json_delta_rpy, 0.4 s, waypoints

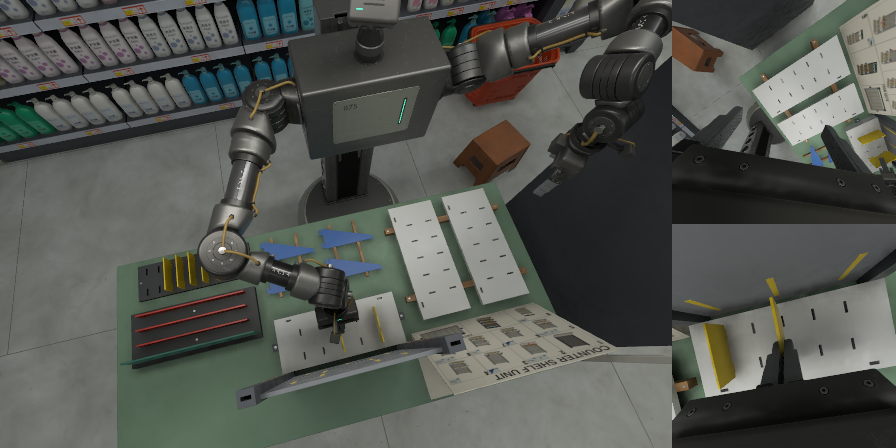R 603 -202 84, 37 0 -93, 0 -100 0, 3. L 381 381 377, 0 0 -100, 71 -70 0, 110. Base. Camera 667 -220 1109, -35 8 -93, 23 97 -1

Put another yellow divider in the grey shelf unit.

{"right": {"position": {"x": -0.1, "y": -0.9, "z": -9.0}, "rotation": {"roll": 0.2, "pitch": -0.2, "yaw": 0.1}, "grip": 0.00}, "left": {"position": {"x": -0.5, "y": -0.9, "z": 0.7}}}
